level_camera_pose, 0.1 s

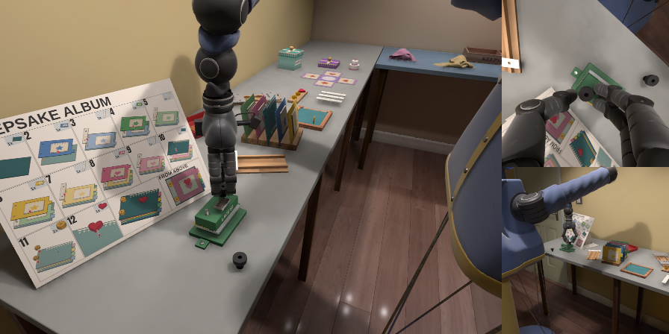R -60 413 589, 0 100 0, 14 0 -99, 27, tips 0 -26 177, 15 24 178, -15 24 178. Base. Camera 509, 1 54 84, 100 -1 0
R485603397500600500514500401027t500500500i500500500m500500500 B500500500

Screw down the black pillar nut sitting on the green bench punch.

R485603397500600500553500415027
